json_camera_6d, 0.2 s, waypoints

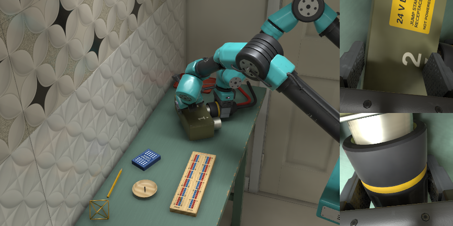R 216 -14 1891, -6 84 54, -24 -53 81, 70. L 79 -30 1828, 5 31 95, 94 -33 6, 80. Camera 1106, -2 -82 -57
{"right": {"position": [0.216, -0.014, 1.891], "rotation": [-0.968, 0.083, -0.237, -0.244, -0.532, 0.811], "gripper": 0.070}, "left": {"position": [0.079, -0.030, 1.828], "rotation": [-0.335, -0.890, 0.308, 0.941, -0.333, 0.060], "gripper": 0.080}}

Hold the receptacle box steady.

{"right": {"position": [0.204, -0.013, 1.888], "rotation": [-0.970, 0.056, -0.235, -0.238, -0.393, 0.888], "gripper": 0.060}, "left": {"position": [0.088, -0.022, 1.837], "rotation": [-0.318, -0.893, 0.317, 0.947, -0.311, 0.075], "gripper": 0.079}}
